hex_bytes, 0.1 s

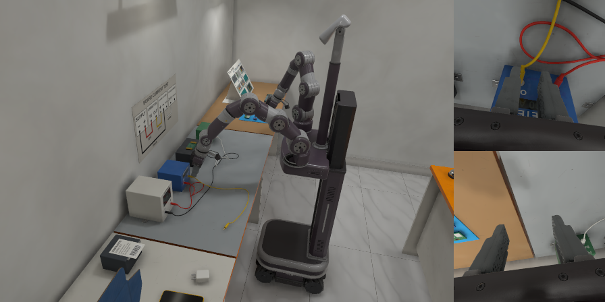R 273 910 2044, -41 90 10, -25 0 -97, 60. L -150 992 1481, -27 96 5, -20 0 -98, 26. Base. Camera 1869, 1 50 87, 100 -2 0

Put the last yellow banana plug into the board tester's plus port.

8047FE7FD8008008005D18A79007BB7B47FB6FABA2800800800
